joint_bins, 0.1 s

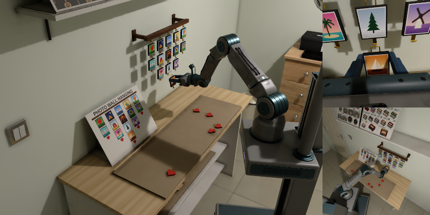R joints 49 52 -5 99 -33 -56 19, 576 -512 222, 89 -42 -18, -43 -90 0, 57. Torso joints 598. Base. Camera 388 1290 1061, 13 -85 -50, -99 -14 -1

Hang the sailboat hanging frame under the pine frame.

128 128 128 128 128 128 128 109 128 128 128 128
